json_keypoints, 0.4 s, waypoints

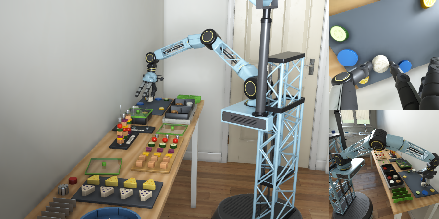R 902 41 936, -2 16 -99, -14 98 16, 41, tips 0 -43 176, 30 121 161, 0 22 191, -30 117 164. Base. Camera -1099 2315 1688, 61 -75 -27, -77 -63 0
{"arm": {"points": [903.7, 22.1, 1054.1, 906.0, 11.5, 930.8, 897.7, 71.2, 940.6], "thumb": [0.0, -42.6, 175.8], "index": [30.3, 120.6, 160.8], "middle": [0.0, 21.8, 190.7], "ring": [-30.3, 116.9, 163.7]}, "base": [0.0, 0.0, 0.000]}

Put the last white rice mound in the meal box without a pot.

{"arm": {"points": [897.5, 25.8, 1096.6, 898.5, 22.7, 974.5, 892.7, 67.5, 981.9], "thumb": [0.0, -39.8, 175.2], "index": [30.3, 119.7, 161.7], "middle": [0.0, 17.9, 190.3], "ring": [-30.3, 117.8, 163.0]}, "base": [0.1, 0.0, 0.000]}
